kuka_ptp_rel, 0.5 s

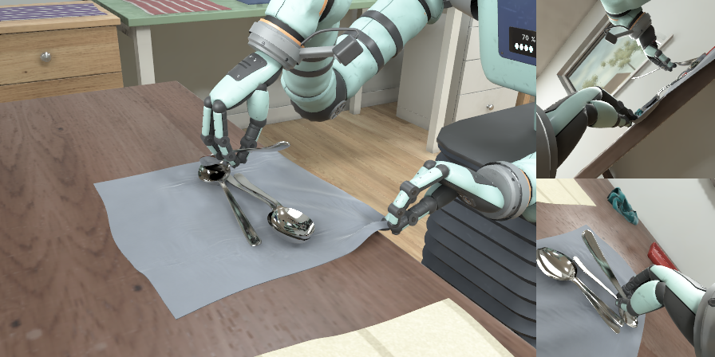R joints 67 13 -22 101 65 -142 96, 595 -43 50, 0 0 -100, 100 -2 0, 0, tips 13 35 103, 17 45 105, 3 46 105. L joints 53 48 -79 134 -15 -116 130, 481 103 8, 85 -5 -52, -53 0 -85, 0, tips 7 -42 103, 20 -41 105, 3 -54 104. Torso joints 121. Base. Camera 820 452 290, -42 -79 -44, -88 47 1

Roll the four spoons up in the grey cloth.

R: PTP_REL {A1 -0.44, A2 1.12, A3 -1.25, A4 2.13, A5 2.85, A6 -1.40, A7 2.36}
